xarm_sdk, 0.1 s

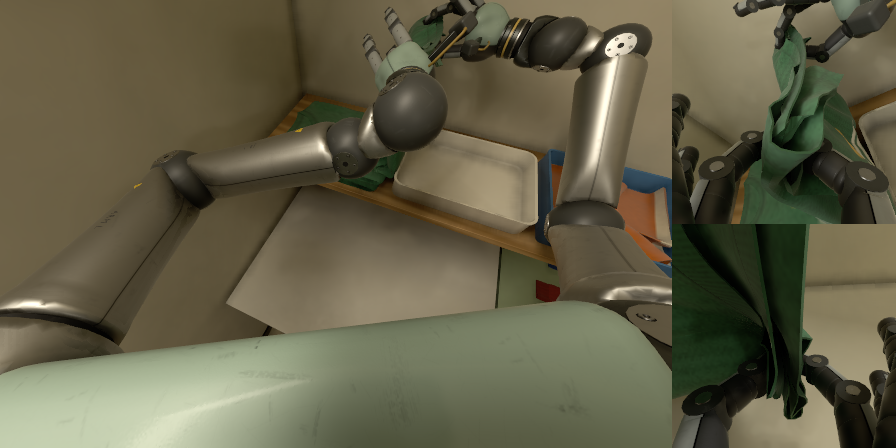R 719 -281 1441, 70 70 -9, 5 8 100, 1, tips 0 -11 146, 23 78 145, 0 7 148, -23 78 145. L 559 -185 1440, 92 -30 -25, -39 -67 -63, 1, tips 0 12 145, 23 -78 145, 0 -7 148, -23 -78 145. Base. Head -6 59. Camera 124 -11 1653, 51 -6 -86, -11 -99 0
right.set_servo_cartesian([719.3, -280.6, 1441.4, 95.4, 1.1, 135.1])
right.set_gripper_position(6)
right.move_thumb(0.0, -11.2, 145.5)
right.move_index(23.0, 77.9, 145.5)
right.move_middle(0.0, 7.4, 147.8)
right.move_ring(-23.0, 78.0, 145.2)
left.set_servo_cartesian([559.4, -184.8, 1440.3, -111.3, -47.5, -92.2])
left.set_gripper_position(9)
left.move_thumb(0.0, 12.5, 145.3)
left.move_index(23.0, -77.9, 145.2)
left.move_middle(0.0, -6.5, 147.8)
left.move_ring(-23.0, -77.5, 145.1)
base.move(0.0, 0.0, 0.0)
head.move(-6.3, 58.8)

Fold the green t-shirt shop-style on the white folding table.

right.set_servo_cartesian([726.6, -268.2, 1433.0, 97.5, 1.8, 135.2])
right.set_gripper_position(0)
right.move_thumb(0.0, 23.1, 123.0)
right.move_index(23.0, 77.8, 145.5)
right.move_middle(0.0, -41.3, 106.6)
right.move_ring(-23.0, 78.3, 144.9)
left.set_servo_cartesian([566.3, -172.8, 1431.0, -112.8, -47.3, -90.4])
left.set_gripper_position(0)
left.move_thumb(0.0, -22.1, 123.1)
left.move_index(23.0, -77.8, 145.3)
left.move_middle(0.0, 41.7, 106.8)
left.move_ring(-23.0, -78.3, 145.2)
base.move(-0.1, 0.0, 0.0)
